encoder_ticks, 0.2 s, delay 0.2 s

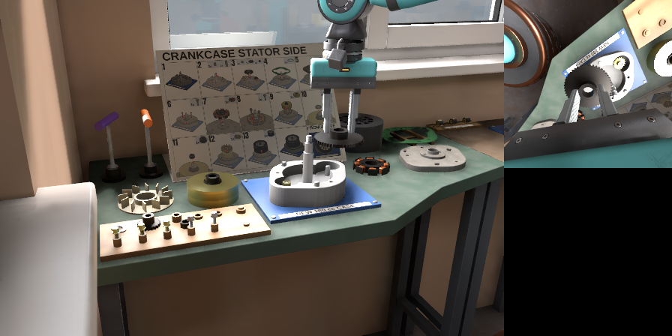R joints 16 -6 110 0 76 70, 571 -149 158, 0 0 -100, 100 7 0, 33. Base. Camera 611 690 396, 14 -92 -36, -99 -14 -1
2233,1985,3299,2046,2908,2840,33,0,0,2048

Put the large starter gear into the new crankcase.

2252,2048,3224,2054,2919,2812,23,0,0,2048
